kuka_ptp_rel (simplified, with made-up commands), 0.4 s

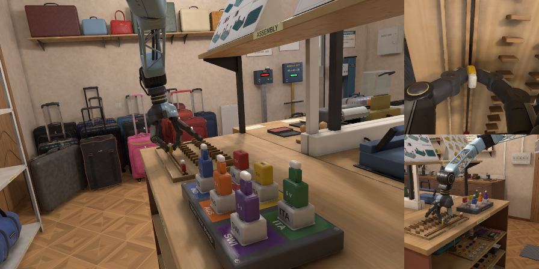R joints 33 96 57 94 73 -58 -91, 720 86 56, 10 -4 -99, 94 -33 11, 5, tips 0 -16 175, 30 119 162, 0 13 178, -30 118 163. Torso joints 879. Camera 247 -771 304, 58 78 -21, 79 -61 -9

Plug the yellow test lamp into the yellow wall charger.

PTP_REL {A1 6.68, A2 -4.14, A3 0.17, A4 5.14, A5 1.70, A6 0.17, A7 -3.27}
GRIP(0.0)
SET_index({index_x 0.0, index_y -11.3, index_z 7.2})
SET_ring({ring_x 0.0, ring_y -10.2, ring_z 6.6})
